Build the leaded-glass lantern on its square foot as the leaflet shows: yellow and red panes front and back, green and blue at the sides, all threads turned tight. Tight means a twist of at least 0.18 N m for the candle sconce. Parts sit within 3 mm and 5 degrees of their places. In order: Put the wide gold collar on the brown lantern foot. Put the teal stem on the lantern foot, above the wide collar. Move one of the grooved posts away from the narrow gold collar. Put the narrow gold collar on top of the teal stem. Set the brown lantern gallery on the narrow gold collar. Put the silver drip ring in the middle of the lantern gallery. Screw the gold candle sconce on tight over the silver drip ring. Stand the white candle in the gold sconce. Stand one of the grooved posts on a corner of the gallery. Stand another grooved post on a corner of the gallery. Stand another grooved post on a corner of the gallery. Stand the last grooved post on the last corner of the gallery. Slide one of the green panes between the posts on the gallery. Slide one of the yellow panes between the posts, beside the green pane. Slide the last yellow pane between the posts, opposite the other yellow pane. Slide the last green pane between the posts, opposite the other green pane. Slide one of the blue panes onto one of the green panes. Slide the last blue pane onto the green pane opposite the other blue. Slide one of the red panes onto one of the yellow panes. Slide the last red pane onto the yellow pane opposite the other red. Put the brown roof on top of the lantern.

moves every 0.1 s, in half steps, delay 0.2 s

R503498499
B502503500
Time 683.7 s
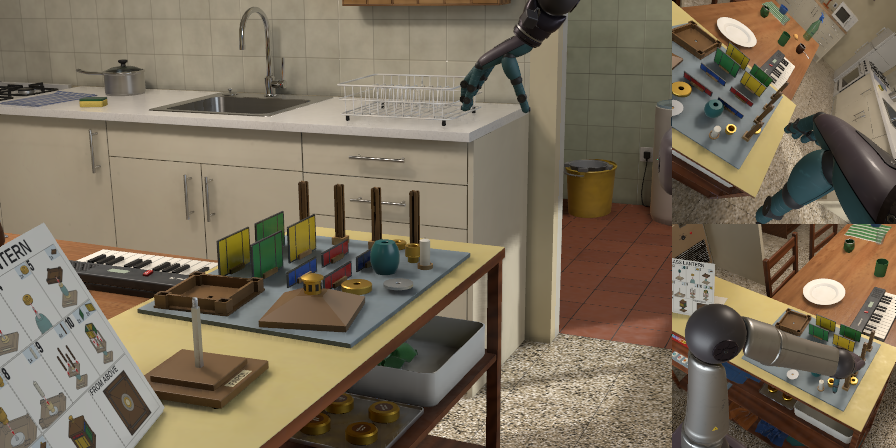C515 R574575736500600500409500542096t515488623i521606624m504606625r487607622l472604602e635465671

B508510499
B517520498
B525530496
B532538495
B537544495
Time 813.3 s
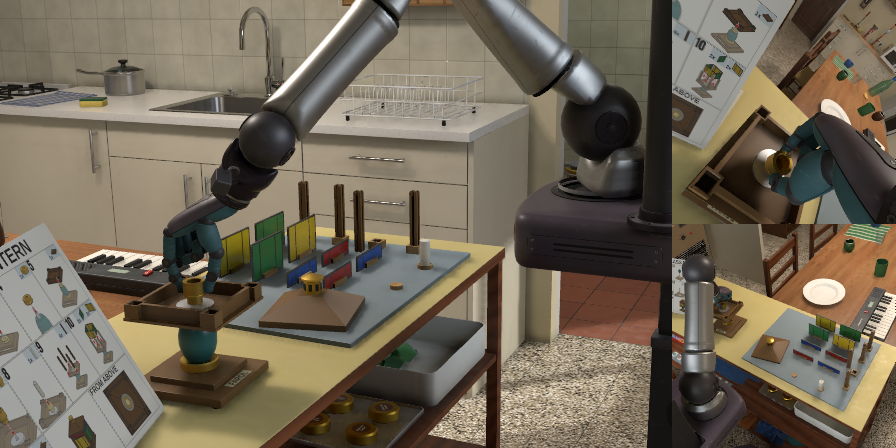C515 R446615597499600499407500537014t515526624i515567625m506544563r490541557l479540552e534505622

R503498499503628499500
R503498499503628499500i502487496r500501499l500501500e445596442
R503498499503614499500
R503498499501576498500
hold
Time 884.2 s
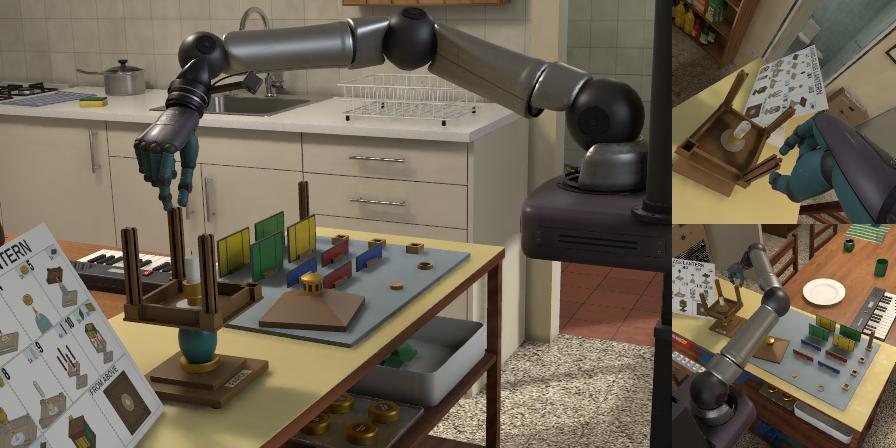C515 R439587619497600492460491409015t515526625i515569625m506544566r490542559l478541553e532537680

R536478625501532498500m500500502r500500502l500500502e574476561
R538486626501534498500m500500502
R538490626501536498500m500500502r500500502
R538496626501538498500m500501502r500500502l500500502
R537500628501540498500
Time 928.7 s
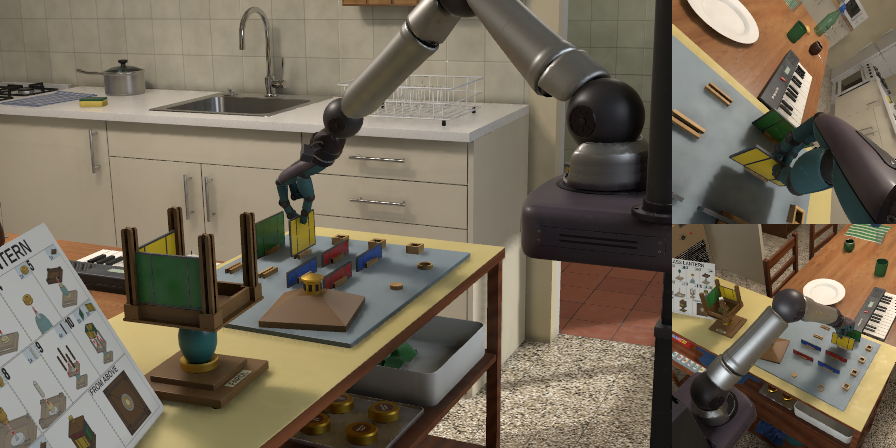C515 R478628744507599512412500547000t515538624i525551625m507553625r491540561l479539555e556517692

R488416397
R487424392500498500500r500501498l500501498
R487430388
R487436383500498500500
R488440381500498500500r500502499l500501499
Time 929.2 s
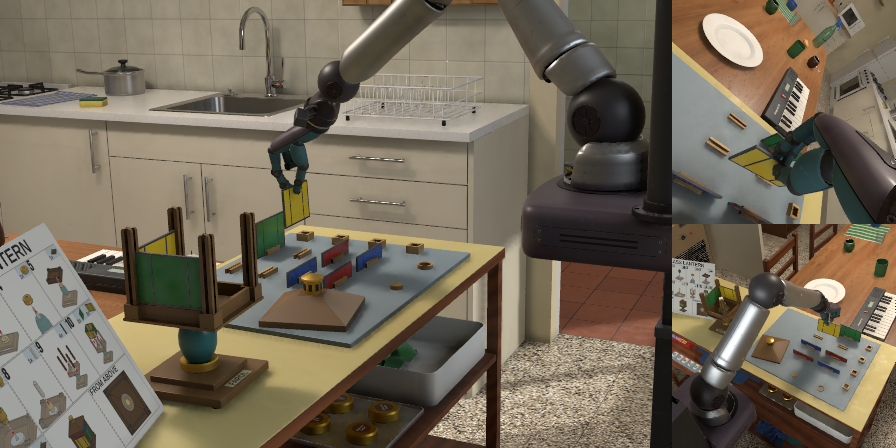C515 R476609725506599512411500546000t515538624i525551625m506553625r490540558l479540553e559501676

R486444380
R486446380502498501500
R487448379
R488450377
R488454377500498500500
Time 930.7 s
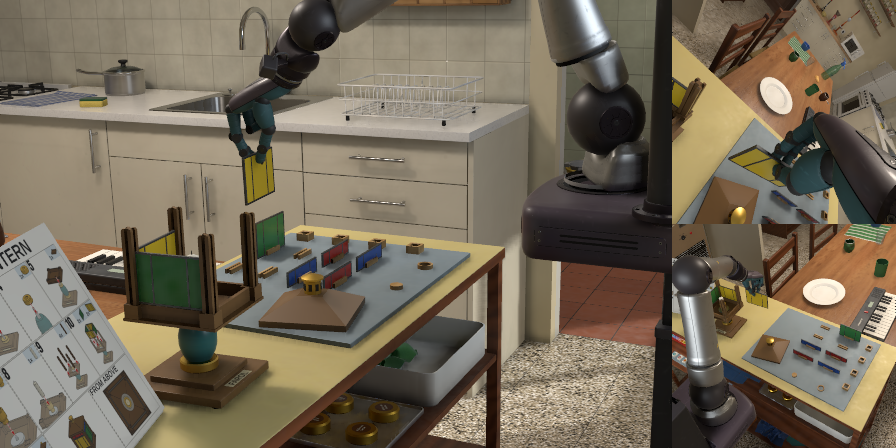C515 R466578642503599515409497541000t515538624i525551625m506553625r490542556l478541551e568484633

R488474372499498502500
R488474372501498503500
R487478371
R487484371500498500500i496490496
R489492384500498500500
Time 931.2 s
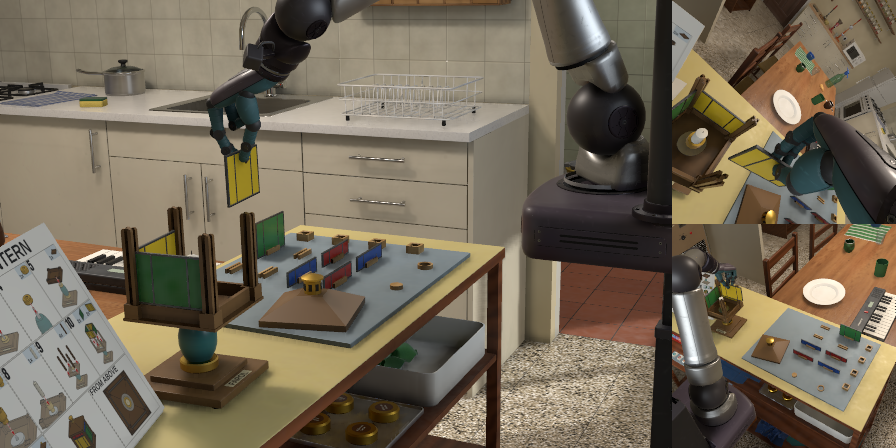C515 R462572614502599515408496540000t515538624i525551625m506553625r490542556l478541551e565486625

R492502407
R495508438
R499506470
hold
hold
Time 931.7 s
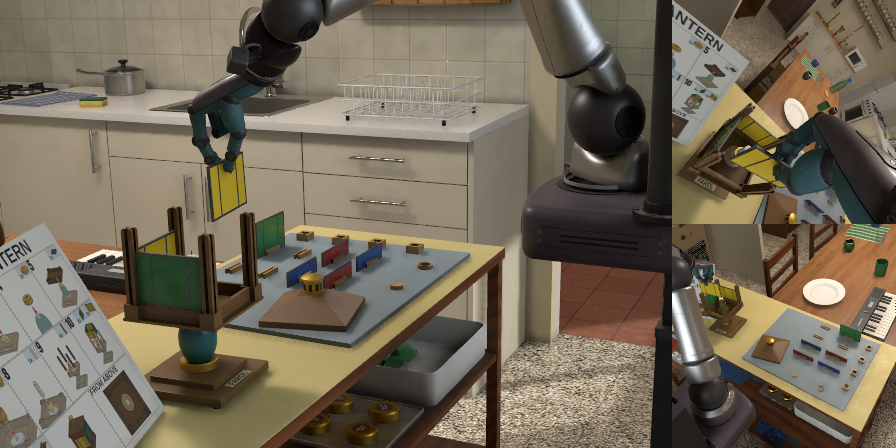C515 R459571590502599515408496539000t515538624i523551626m506553625r490542556l478541551e558491615

hold
R503504502500506504500
R503508504502512508500
R503508502
R503506502
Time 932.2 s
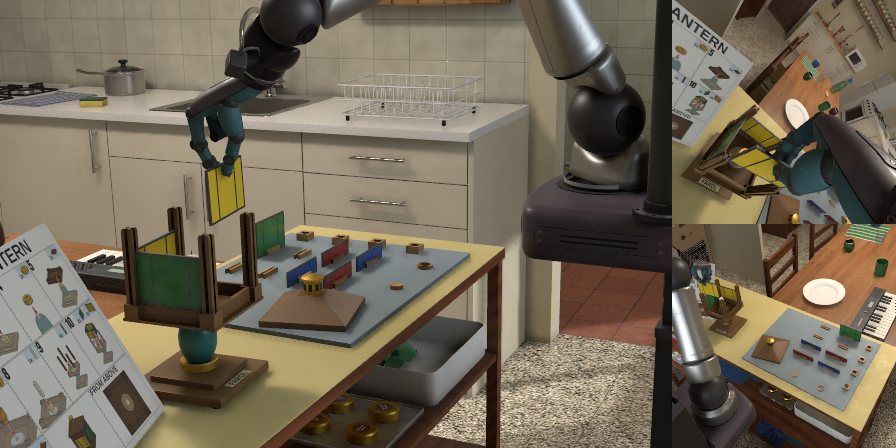C515 R459571588501599515408495540000t514538624i523551626m506553625r490542556l478541551e558492615

R503508502
R505512503
R503514502
R504514500
hold
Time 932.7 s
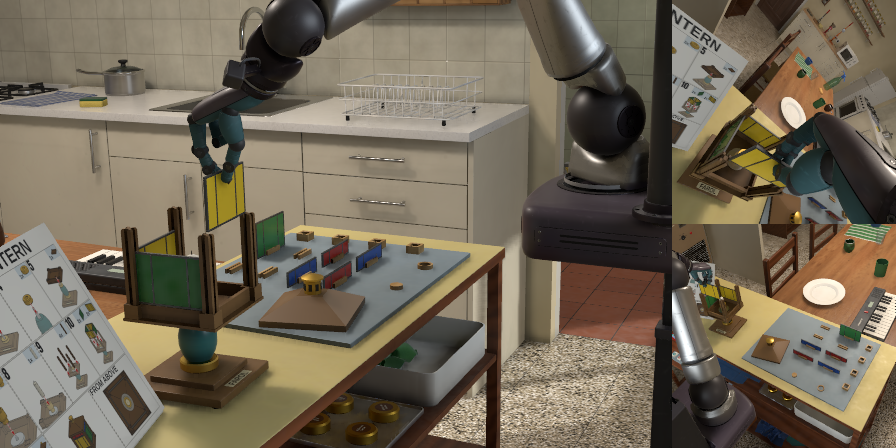C515 R459574589499599516410492544000t514538624i523551626m506553625r490542556l478541551e557493613

R503504502500502500500
R503498502
hold
hold
R502510501
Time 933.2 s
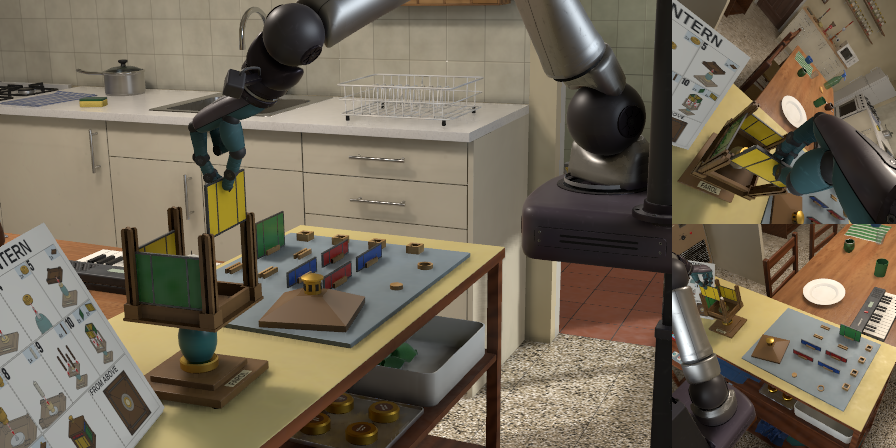C515 R459576589500599516411492544000t514538624i523551626m506553625r490542556l478541551e557493612

R502526501
R503546502
R504558500
R504568500
R503572502
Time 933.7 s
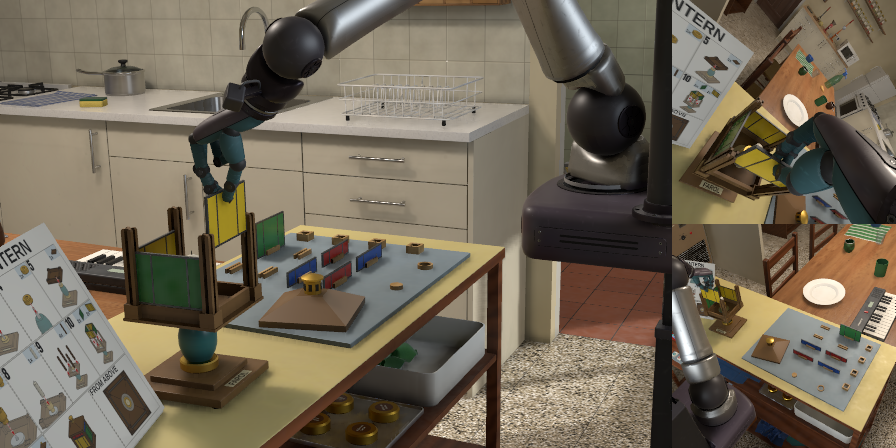C515 R459582589500599516411492545000t514538624i523551626m506553625r490542556l478541551e556494611

R503570502
R503564502
R504550500
R503536499
R502520501
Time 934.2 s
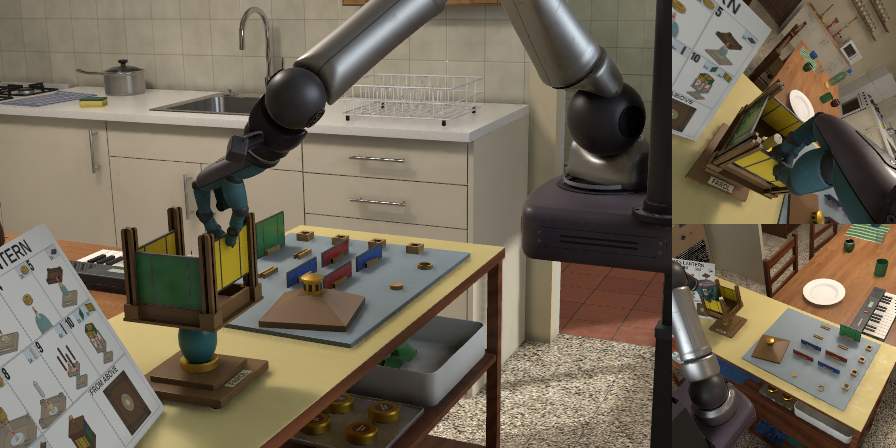C515 R459597589500599516411492544000t514538624i523551625m506553625r490542556l478541551e551499607

hold
R503500502
hold
hold
Rt501508497i499495498m500497499
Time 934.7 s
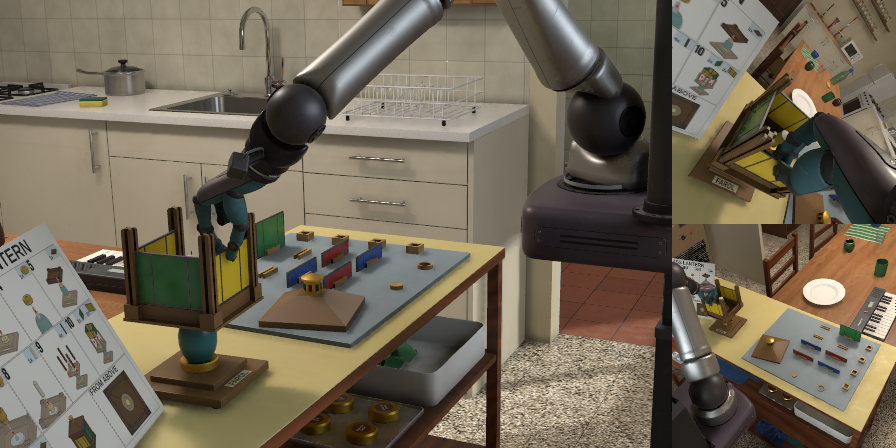C515 R459601589500599516411492544000t514538624i523551625m506553625r490542556l478541551e549501606

R503496502t500499500i500499500m500499500
Rt500498500i500502500m500502500
R503492502t500496500i500505500m500504500
R503470506t500492500i500513500m500511500r500499502l500499501
R504444514t501492500i500512500r500498506l501498505
R504424543t501496500i500508500m500506500r500499505l501498505
R505420574r500499503l501498504e531460556
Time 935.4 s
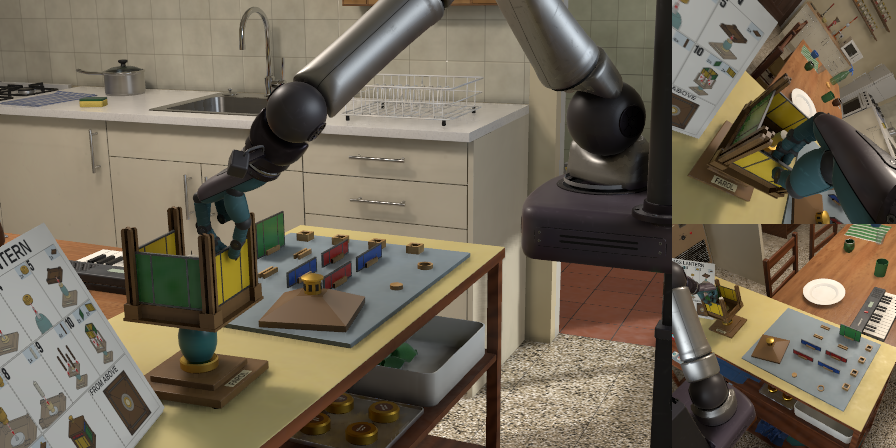C515 R459600589500599516411492545009t514533624i523557626m507558625r490542556l478541551e550500606

R504432605499500497500r500500502l500500504
R504448621r500500502
R505468631r500500502
R507480632r500500502l500500502
R508488635r500500502
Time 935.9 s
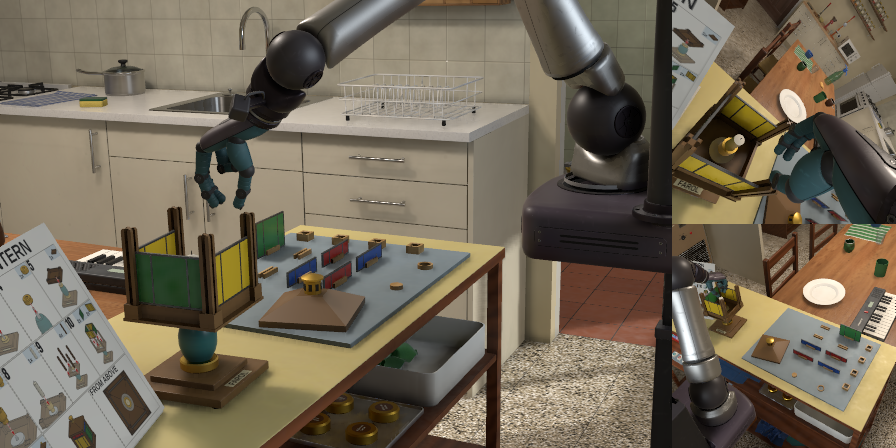C515 R459585606500599516411493544020t515529624i523565626m507564625r490541562l478539558e557492618

R507494636498502499500r500500502
R505500635r500500502
R505506635
R505508635499500497500
R507512636
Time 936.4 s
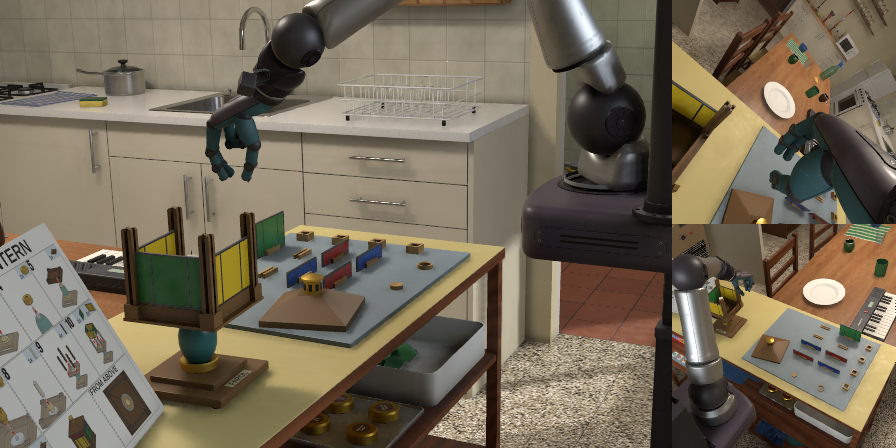C515 R460582635502599515411494545020t515529624i523565626m507564625r490541565l478539560e561488629

R508516635
R506518634
R507522632498502499500
R506524634
R504526633
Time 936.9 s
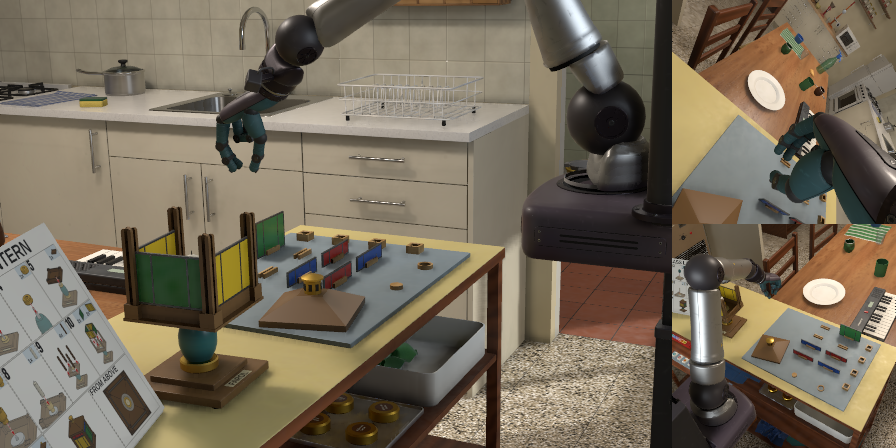C515 R460586665503599515411496545020t515529624i523565626m507564625r490541566l478539560e560488639

R507530632498500499500
R506532629
R506534629
R506538629500500500500e488544592
R506542629e491550595
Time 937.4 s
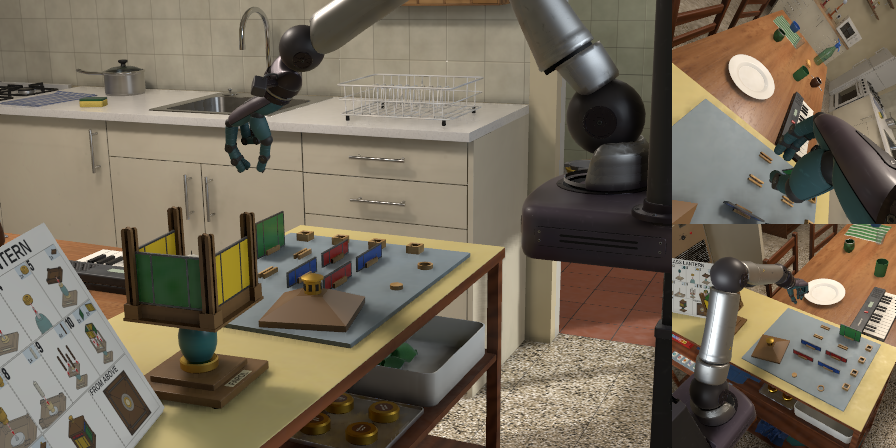C515 R461592694505599513411498546020t515529624i523565626m507564625r490541566l478539560e556494655

R507546627500502500500
R506550625498502499500
R506556622
R505562619
R506570613500500500500
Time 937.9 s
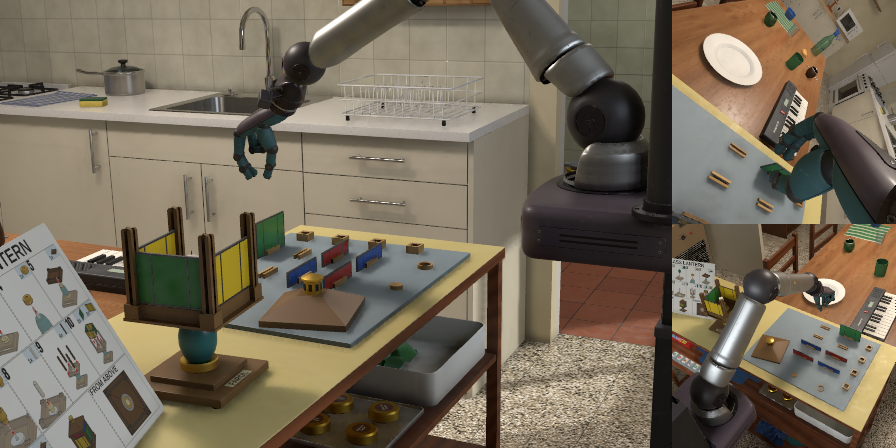C515 R461602723506599513411499546020t515529624i523565626m507564625r490541566l478539560e553505675

R505578606
R504590591
R505596574
R503590545
R502572522
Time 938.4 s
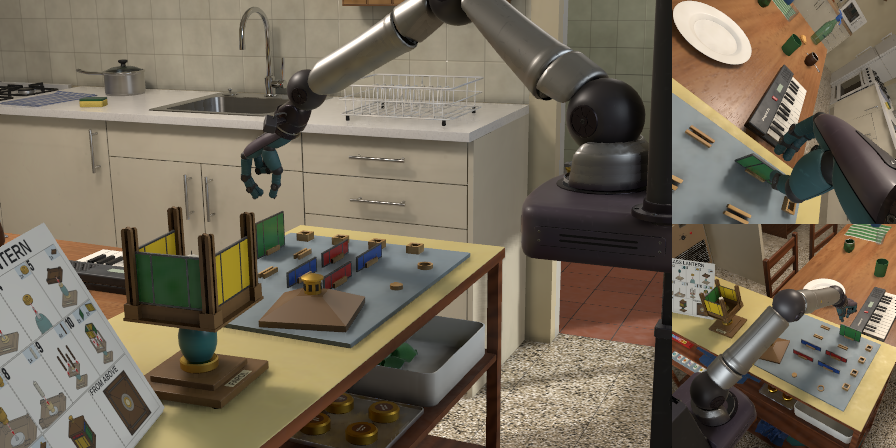C515 R462618748507599512411501546020t515529624i523565626m507564625r490541566l478539560e552524693

R502544505
hold
hold
hold
hold
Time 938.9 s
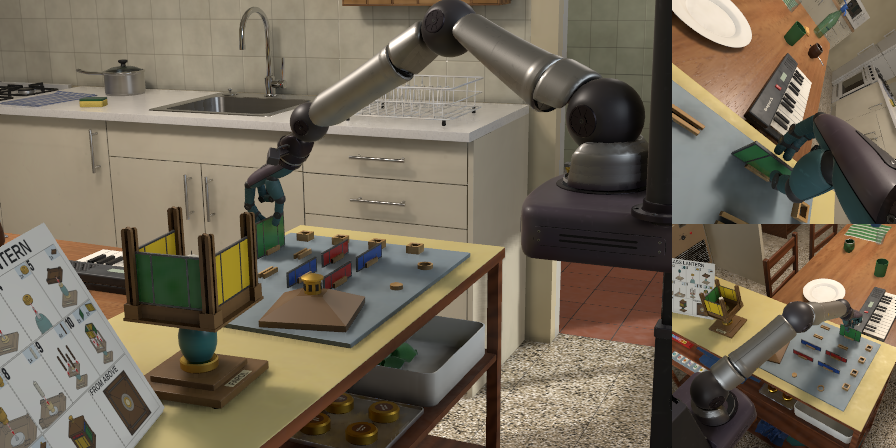C515 R462633754506599512411500546020t515529624i523565626m507564625r490541566l478539560e549535698

hold
R502498497
R500498496
hold
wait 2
Rt500504501i500494500m500495501
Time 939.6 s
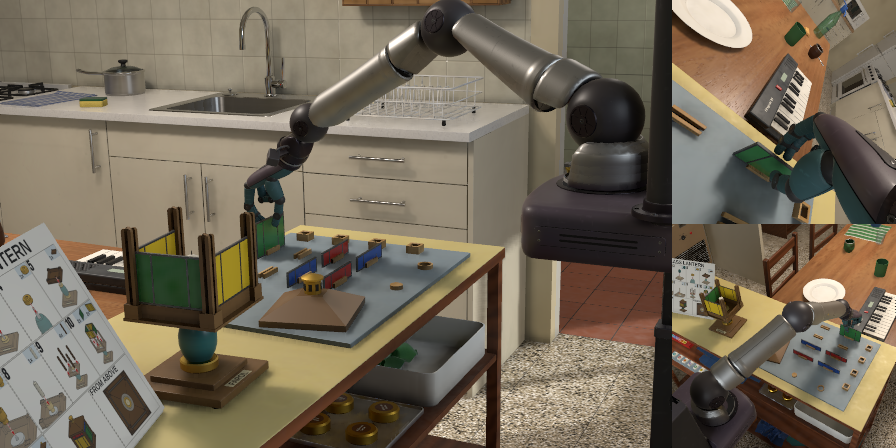C515 R461633754506599512411500546020t515529624i523565626m507564625r490541566l478539560e549535698

Rm500495501
Rt500504500i500494500m500495500
Rt500506500i500494500m500493500
Rt500506500i500494500
Ri500494500m500494500
Rt500505499i500494499m500495499
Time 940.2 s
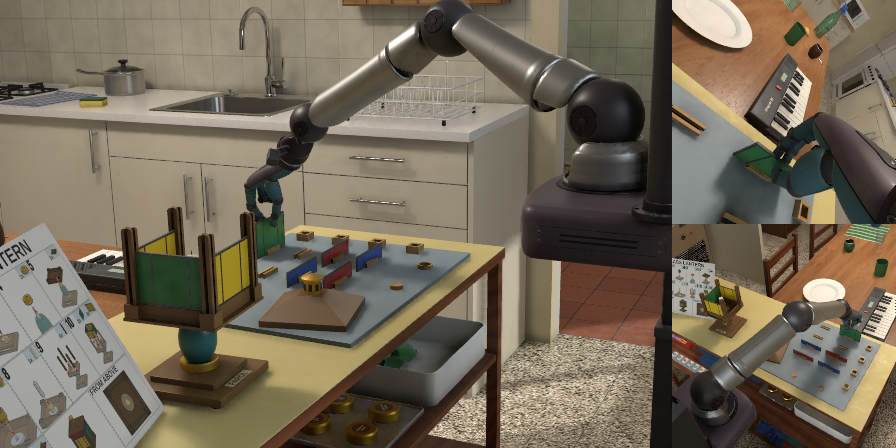C515 R461633754506599512411500546007t515535625i524557626m507556626r490541566l478539560e549535698

Ri500497498m499497498
Rt501511496i499495498m499495497r500500498l501500498
Rt502518493i498493497m499493496r500500497
Rt502518493i498492497m499492496l501501497
Ri498491496m499491495r500500497l501500497
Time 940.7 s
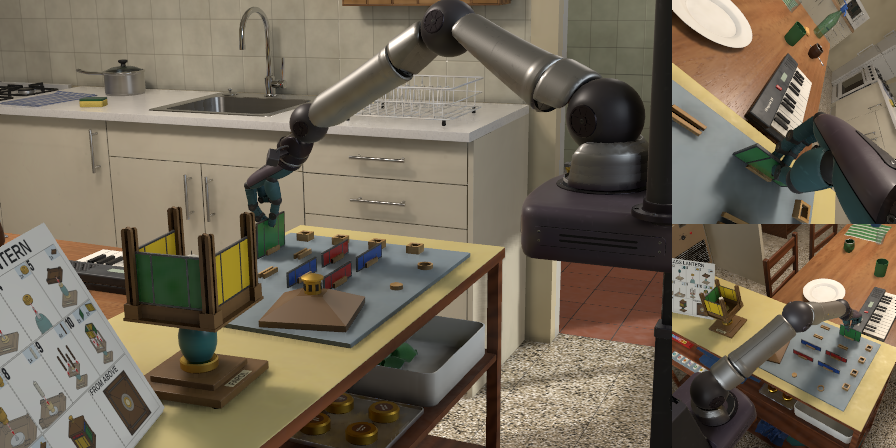C515 R461633754506599512411500546000t515538625i524553626m506553626r490541565l479539559e549535698

R501494498r500500497
R501474494m500491496l500500498
R502450485500498500500r500500497l500500498
R500422463500492500500
R498404442500486500500r500500497l500501498
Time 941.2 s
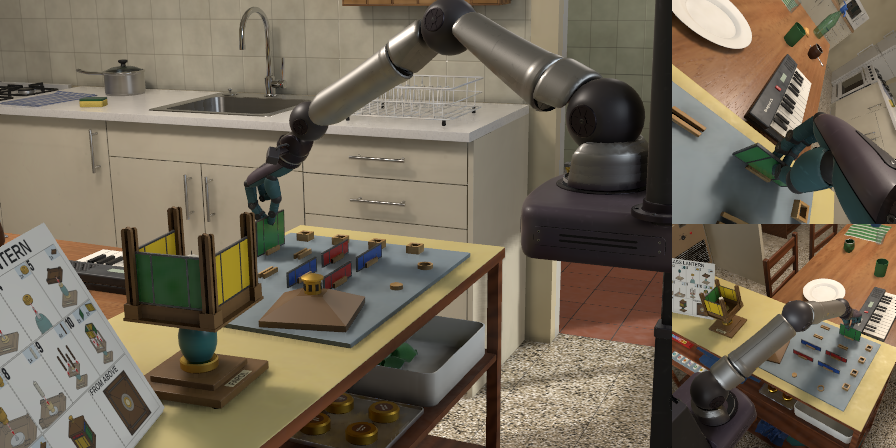C515 R461631753506599512411500546000t515539624i525553625m506553625r490540561l479539555e549535698

R497400418500480500500e534422475
R497406402500476500500e538424473
R497416393500472500500r499501498l500501498e540432474
R496422388500468500500e539440476
R496428383500464500500e538450480
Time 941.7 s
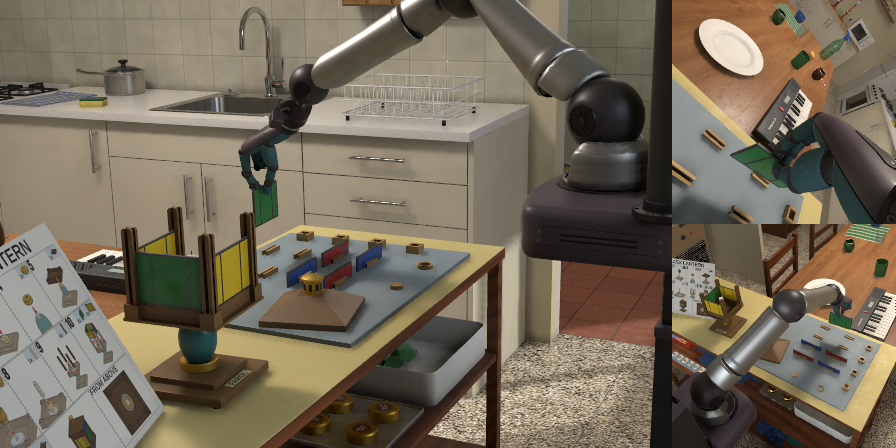C515 R461611738504599513406499534000t515539624i525552625m507553626r491540558l479540553e555519693

R494434378499462502500r500502499l500501499e538458485
R495438376499460502500e539468492
R495442376499456502500e536476497
R497446377499454502500e531484501
R496450379499454502500e525490505
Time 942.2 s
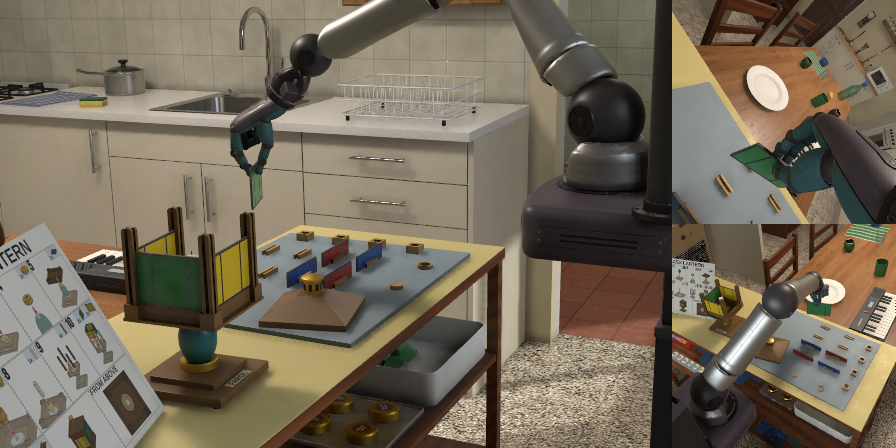C515 R459596712499599515400498507000t515539624i525552625m507553626r490543556l478542551e564507688

R496452379499454502500
R495454381499454502500
R496458383499454502500
R496460383497454501500
R495462381497454501500
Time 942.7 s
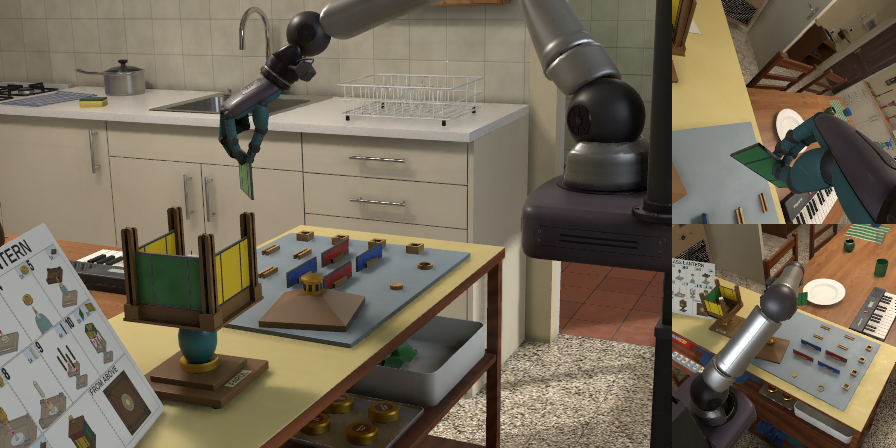C515 R458586685493599514404497471000t515539624i525552625m507553626r490543556l478542551e570504688

R495462381497454501500
R496464379499454502500
R497464377499454502500
R496466375499454502500
R496466372497454501500e453526494
